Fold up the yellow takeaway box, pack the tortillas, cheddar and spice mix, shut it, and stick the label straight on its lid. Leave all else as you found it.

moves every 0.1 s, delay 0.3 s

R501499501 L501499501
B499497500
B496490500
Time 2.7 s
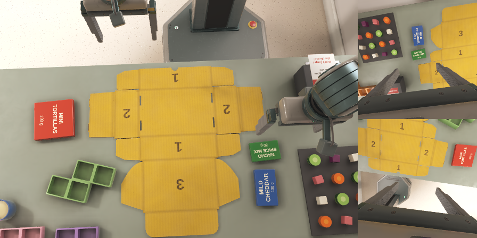C574 R466682356500600500400500495128e395630399 L565684295500600500400500495128e634628345

B492480501
B488469501
B484460501
B481452501
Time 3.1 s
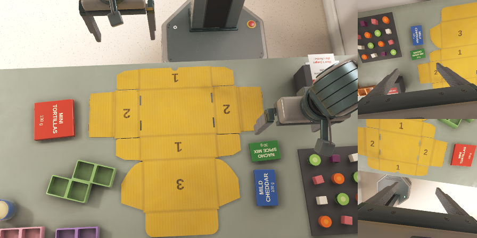C574 R464682356500600500400500495128e394631400 L563684296500600500400500495128e632628345

B479446502
B478442502
B477440502
B477439501
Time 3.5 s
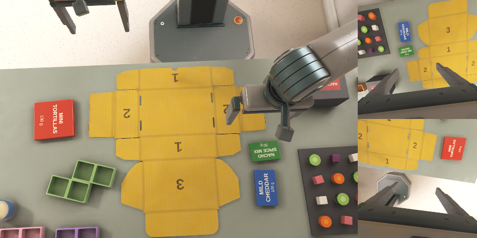C574 R442682364500600500400500494128e371631407 L541684304500600500400500494128e609628353

B477440501
B477442502
B479446502
B482452501
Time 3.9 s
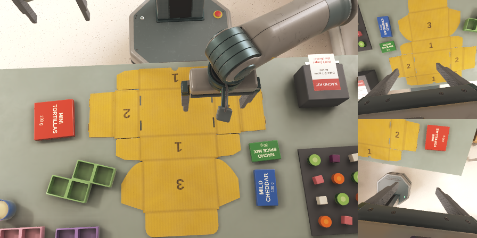C574 R418682371500600500400500494128e351631412 L518684311500600500400500494128e589628360

B484459501
B487468501
B491478501
B495488500
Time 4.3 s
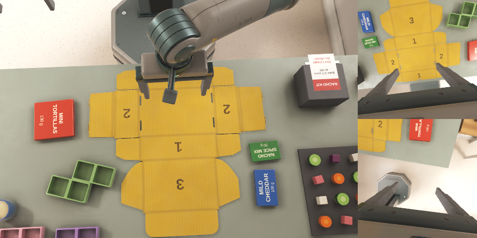C574 R396682378500600500400500494128e327630419 L495684319500600500400500494128e566628368

hold
hold
hold
hold
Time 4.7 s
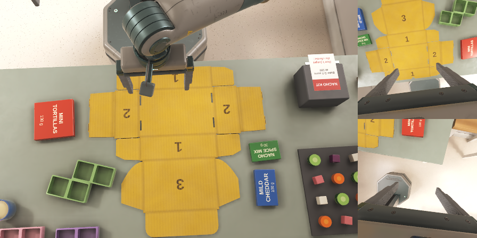C574 R387682381500600500400500493128e316630422 L487684322500600500400500493128e555628372

hold
R523504489500500499492 L517504510500500501491
R548510476500500499484 L535509518500500502482
R567513467500500499500e544469445 L549514524
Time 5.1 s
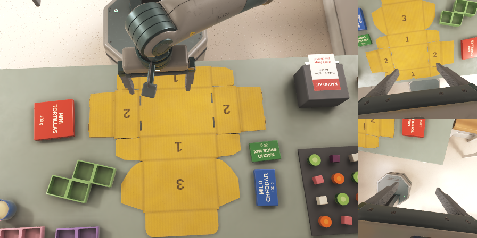C574 R388682380500600500400500493128e316630423 L488684321500600500400500493128e555628372

R571514465500501499492e549472444 L551515526500501502492
R568515466499501498500e552478446 L548514527500501502500
R566515466499501497492e554484448 L546512528500501502491
R567515466e556490449 L547513527
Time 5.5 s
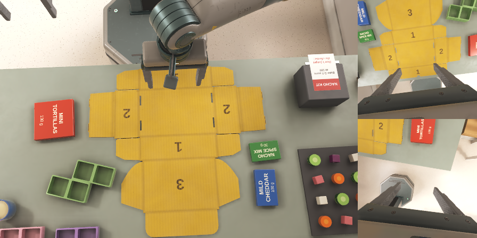C574 R404686372501600501400501493104e325624411 L499688327498600500400498493101e567631375

R568515465499500497491e559494452 L547514526500500502490
R568516464499500497500e560499454 L546519525500500502500
R567518465499501497493e560504458 L543524524501501503497
R562527468499501497500e556511461 L537533521501501502500
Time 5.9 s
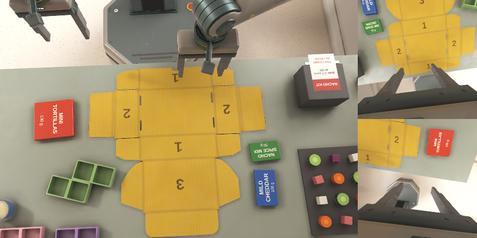C574 R427691360503600501400503495087e344617392 L516693337496600499400496495082e586635384

R554539472e550520464 L529541516
R538555480499500498500e537528469 L518548511
R522562488e524533475 L509549507
R509546495 L503534504
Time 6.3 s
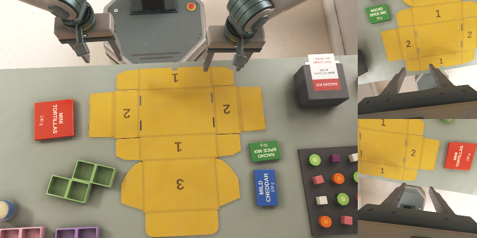C574 R451699347506600501400506495080e365617377 L531703344493600499400493495080e602642395

R502523498 L500516502
hold
hold
L500499501
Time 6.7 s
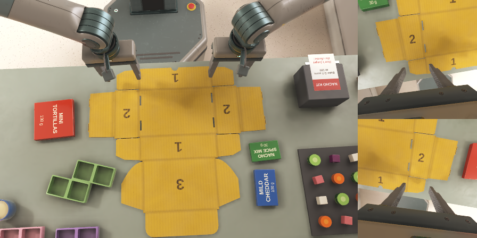C574 R459718343506600501400506495080e376626368 L535718346493600500400493495080e607650398

hold
hold
L499498501
R499498501
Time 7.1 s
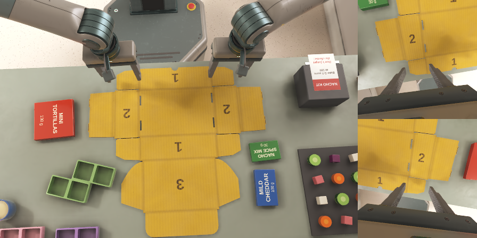C574 R459719343507600500400507495080e376627367 L535719346493600500400493495080e607651398

hold
L500498501
hold
hold
hold
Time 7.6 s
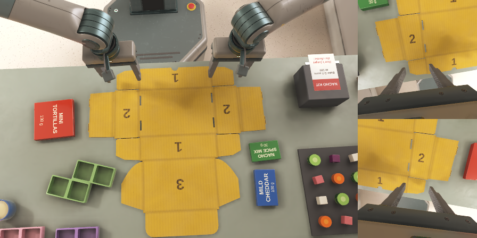C574 R459718343507600500400507495080e376627367 L535718346493600500400493495080e607651398

Re499508497
Re495520494
Re492531492
Re491538491
Re493541491
Re494540492 L499499501
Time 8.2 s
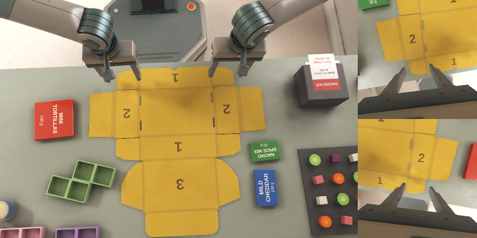C574 R459718343507600500400507495080e374632366 L535718346493600500400493495080e608651398

Re496540493
Re498537494
hold
hold
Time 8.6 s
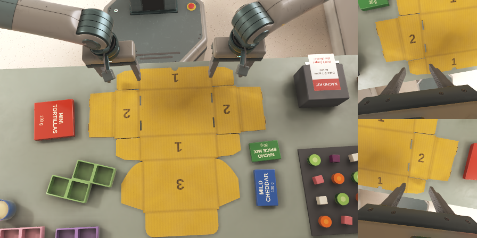C574 R459718343507600500400507495080e372643364 L535718346493600500400493495080e608651398

hold
hold
R500512501 L499512501
R500524501 L499524500
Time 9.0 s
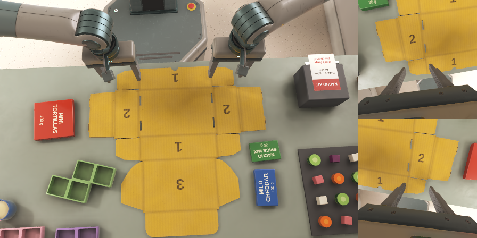C574 R459718343507600500400507495080e371652362 L535718346493600500400493495080e608651398

R500529501 L500529501
R500523500 L500522500
R500512501 L500512501
R500510501
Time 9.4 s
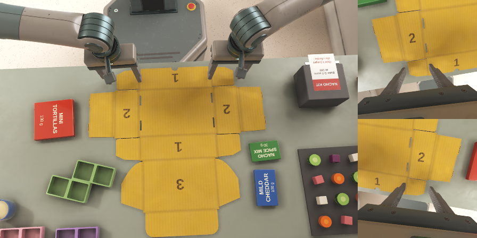C574 R459724343507600500400507495080e371654362 L535724346493600500400493495080e608653397

L499510501
Le501503501
hold
hold
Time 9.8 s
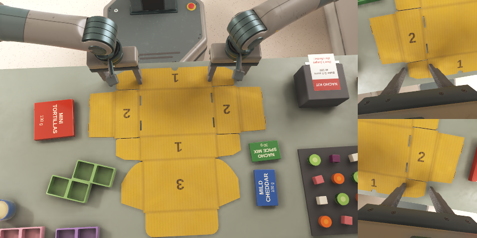C574 R459726343505600500400505495080e373656361 L535726346495600499400495495079e607654396

hold
R504506502 L495506501
R509503502 L491503501
R513502502 L487502501
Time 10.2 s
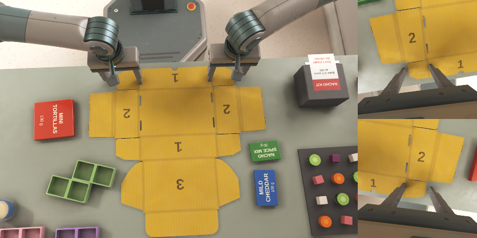C574 R459726343504600500400504495080e373656361 L535726346496600499400496495079e606653396

R516502502500500496500 L484502501
R512501502499500501500 L487501501500500499500
R508500502499500506500 L491500501500500494500
R506499502499500509500 L493499501500500491500
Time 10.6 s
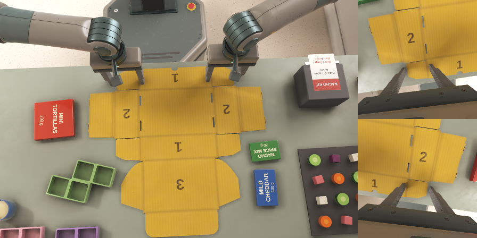C574 R461726343504600500400504495081e376656360 L533726346497600500400497495081e605653394

R507497502499500511500 L492497501500500489500
R507496502499500513500 L492496501501500487500
R508494502499500513500 L491494501501500487500
R509490502500500502500 L490490501500500498500
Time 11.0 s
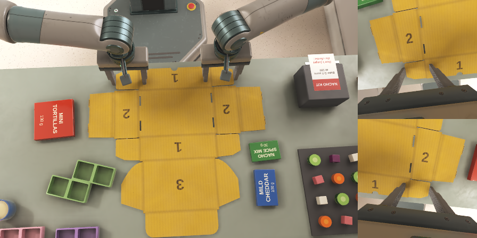C574 R462725343492600499400492495081e384652358 L532725346508600500400508495081e599650390

R511485502501500487500 L488485501499500512500
R512478502501500476500 L487478501499500524500e532506525
R514474503501500471500 L485474501498501529500e537508531
R513478503501500470500 L485478501498501530500
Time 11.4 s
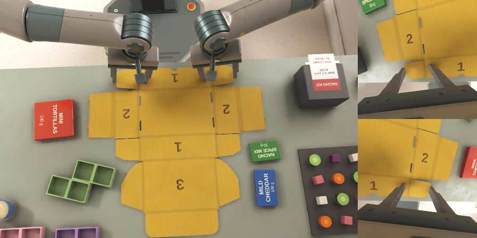C574 R463722343481598499402481495082e392649357 L531722346518598501402518495082e593647385

R513484503502500471488 L486484501498500528488
R515489502502500475500 L484489500499500524500
R522495503502500479479 L479494500500500520469
R525502503 L474502500501500514500
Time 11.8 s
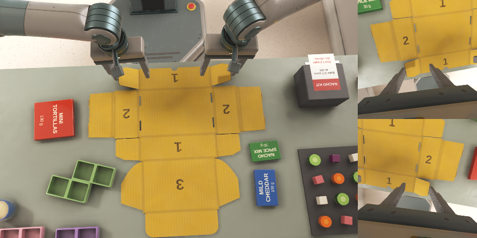C574 R465712343516599500401516495071e372652362 L528713346484599498401484495080e607650397

R528512503502500492500 L472512500501500509500
R532518503 L469519500
R534525503 L467525500
R532533503 L469533500
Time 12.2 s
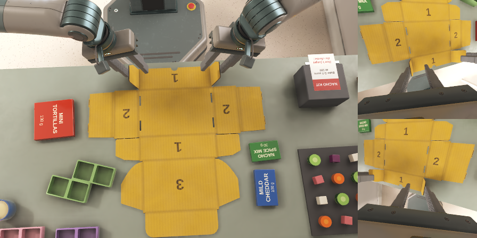C574 R471707343531595500405531495050e368655363 L523707346469595497405469496049e610652400

R526540503e519520493 L475539500e487515485
R521530501 L479527499
R513514504 L484514503
R507511504 L491511504
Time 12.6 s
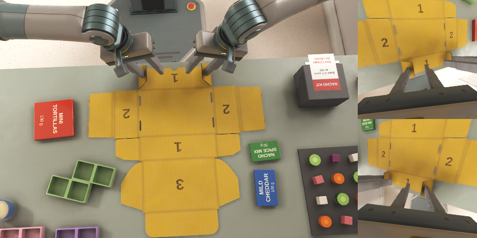C574 R483717343533594503406533496050e378661359 L511717345467594499406467495049e604656393

R503506502 L496506501
R496484500500500501500 L504483500500500499500
R487460498499500502504 L512460499500500497504
R477451489499500504500 L523451491500500495500
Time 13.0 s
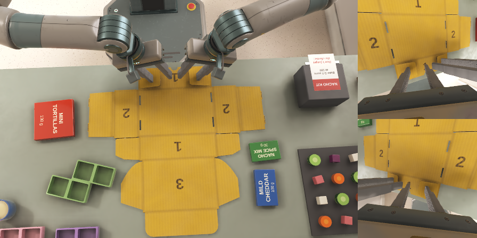C574 R487721344534594502406534495050e380662359 L507721345466594498406466495049e602657392

R469459477499500506507 L531459480500500494512
R467478460500500508500 L536478463501500492500e491486494
R469494447500500509508 L536495450501500491520e483492486
R473508440500500510500 L532508443501500490500e474496478
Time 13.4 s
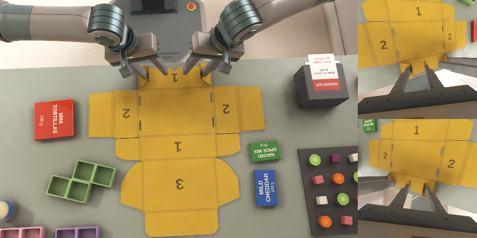C574 R482709342531595501405531495062e379656359 L513709343470595498405470496049e603652393

R476515438499500510507 L528515441500500490507e469502474
R478519438499500510500 L526519441499500489500e463505470
R480521439498500510504 L525522441499500489503e460506471
R480526441498500509500 L525527443499500491500
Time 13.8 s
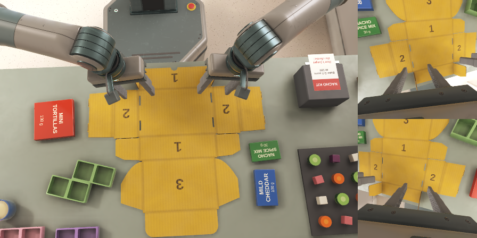C574 R471707323520598502402520495077e380652359 L525707326479598500402479495077e598648389

R481528447498500507500 L524529448499500493500
R486522464 L516522466
L508511484
hold
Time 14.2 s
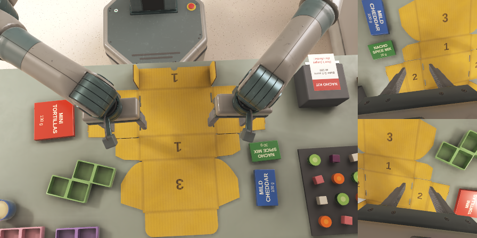C574 R463716299508600501401509495080e395655356 L535716302491600501401491495079e582651377

hold
hold
hold
hold
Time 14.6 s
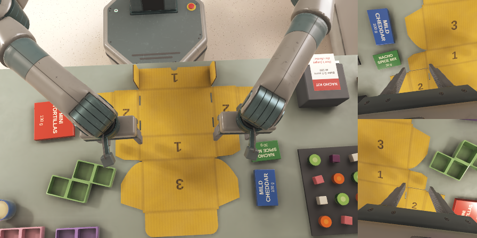C574 R461719294507600500400507495080e397656356 L537719298493600500400493496079e579653376

R500500501 L499500500
hold
R500500501 L499500501
L499500501
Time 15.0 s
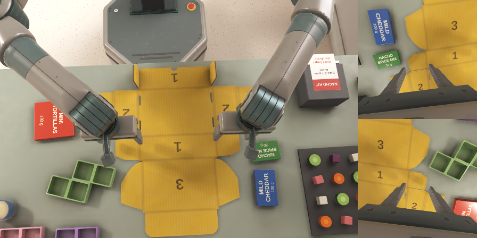C574 R461719294507600500400507495080e397656356 L537719298493600500400493496079e579653376

hold
hold
hold
R499508501 L498508501
R498517501 L498517502500499500500
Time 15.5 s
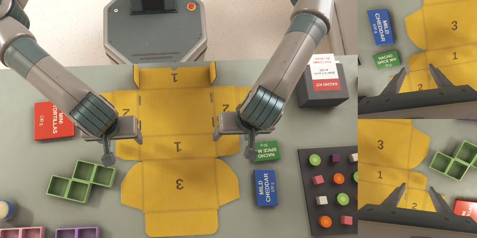C574 R462720294507600500400507495080e397656356 L537720298493600500400493496079e579653375

R498521501 L498520502
R499517501 L498516501
R504509502 L495508501
R508503502 L490504501
R512503502 L487504501
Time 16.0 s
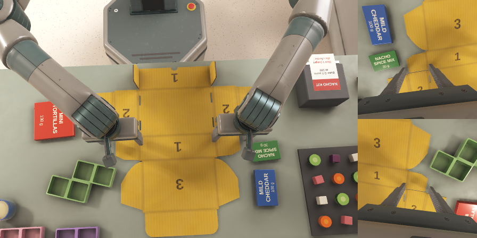C574 R461725294507600500400507495080e397660355 L537725298493600500400493495079e579656375

R515503502 L484504500500500501500
R512502502500500503500 L487503500500500497500e485499492
R508501501500500507500 L490502500500500493500e480494490
R507498502499500510500 L491499501501501490500
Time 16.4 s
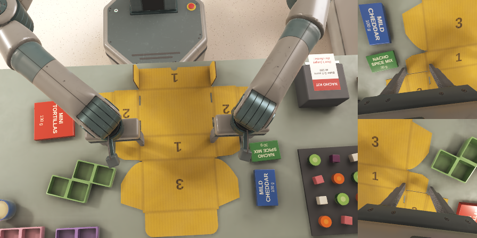C574 R462726294505600500400505495081e399660355 L535726298495600499400495495080e578657374

R507497502499500512500 L491498501501501488500
R507496502499500514500 L491497501501501486500
R508495502499500514500 L490495501501501487500
R510490502500500502500 L488490501500501498500
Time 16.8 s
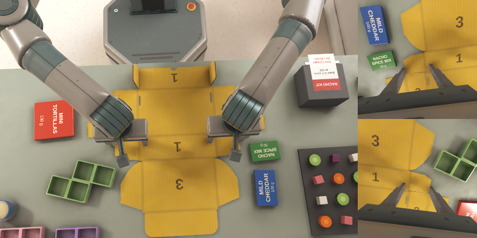C574 R464725294496600500400496495081e406658355 L534725298504600500400504494081e573654372

R511485502500500487500 L487485500499501512500
R512479502501500476500 L485479500499501524500
R514474503501499471500 L483475501498501529500
R515477503501499471500 L484478501498500530500
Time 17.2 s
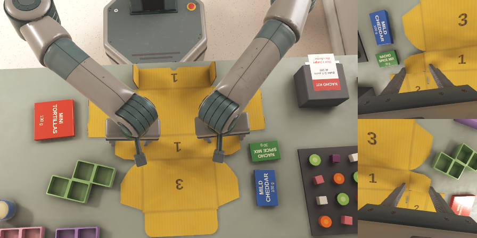C574 R465722294482598499402482495082e414655355 L533722298518598501402518495081e567650370

R514483503502499472488 L485484501499500528489e526512512
R516489503502500475500 L482489501499501524500e517514506
R523495503502499479479 L475495500500501520478e508516503
R526502503 L473502500500501514500e501514499
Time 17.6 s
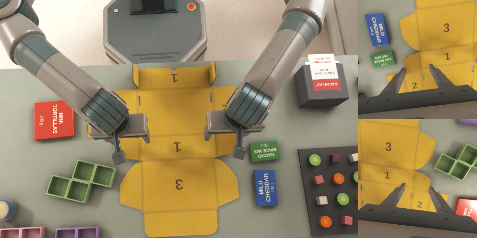C574 R467714294512599500401512495080e398655356 L531714297487599499401487494077e579652375

R529512503 L471513499
R533518503502500496500 L469520500
R536525503 L466526499
R533533503 L469534499
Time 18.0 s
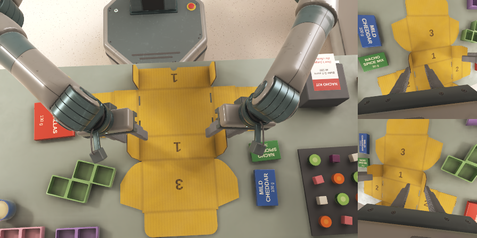C574 R471708295531595500405531495050e394657356 L526707297469595497405469495049e580653376

R527540503 L475540500
R521531502 L480527499
R513514505 L485512503
R507509505 L490509505
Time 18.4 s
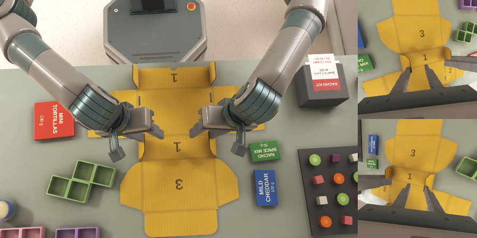C574 R483711295533594501406533495050e402659355 L515712297467594498406467496049e575656373

R503505502 L496505502
R494481500500500501500 L505481501500500499500
R484456503500500503506 L515456504500500497507e501473503
R470449517499500506500e477466504 L527449520500499494500
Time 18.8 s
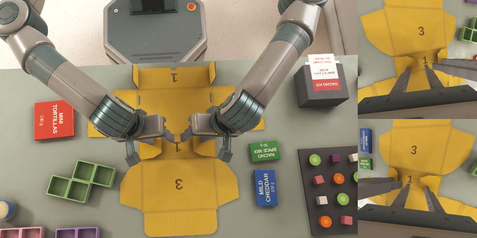C574 R489720296534594502406534495050e405664355 L509720297466594498406466496049e574660372

R459461534499500508511e459471507 L536461538500500492509
R447485543499500510500 L547484548501500490500
R439503542500500511509 L555502548501500489508
R432516534501500512500 L563516540502500488500
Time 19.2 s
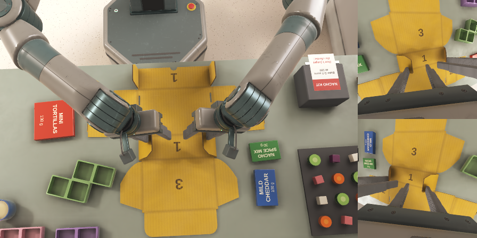C574 R484710297531595501405531495056e402657355 L513710298469595498405469495056e577653374

R428523525501500511505 L568523532502500488506e537504528
R428531518501500510500 L568531525502500490500
R434535513501500509500 L562534520501500491500
R456526508 L541526513
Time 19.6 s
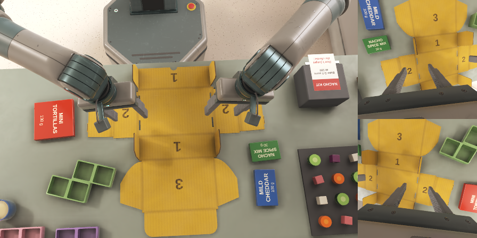C574 R464708311518598500402518495075e382652359 L532708314481598498402481495073e594649385

R479513504 L520513507
R494503502500500501500
hold
hold
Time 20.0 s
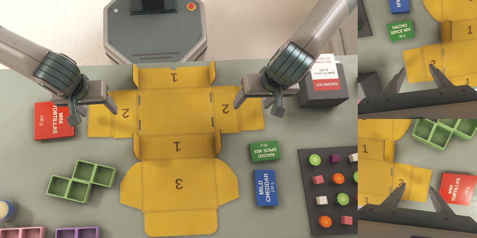C574 R441719316508600500400508495080e366656364 L554719322492600499400492495079e605653394

hold
hold
L500498501
hold
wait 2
